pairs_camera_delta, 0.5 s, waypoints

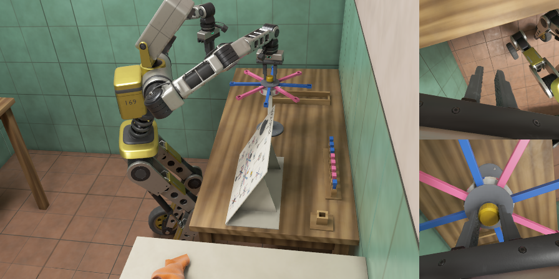R 265 -274 1893, 8 81 58, -95 -12 30, 30. L 3 -409 2051, 7 82 57, -62 49 -61, 20. Base. Camera 1165, -8 -81 -58

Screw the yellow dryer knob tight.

R: position x=+1 y=+1 z=+1 rotation rx=-0.2 ry=-1.9 rz=-1.2 grip=+12 | L: position x=+0 y=+0 z=+0 | base forward=+0 left=+0 turn_left=+0.0
